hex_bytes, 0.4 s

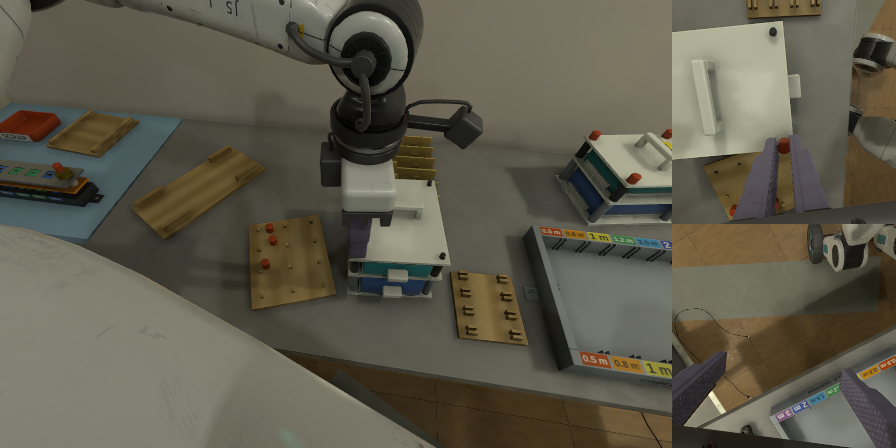R 497 277 -51, 0 100 0, -69 0 72, 128. L 29 355 248, 0 100 0, -1 0 -100, 14. Base. Head 29 52. Camera 495, 0 78 62, 100 0 0

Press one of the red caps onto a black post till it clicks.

800800800800800800000805808849800800800C67800800800800800
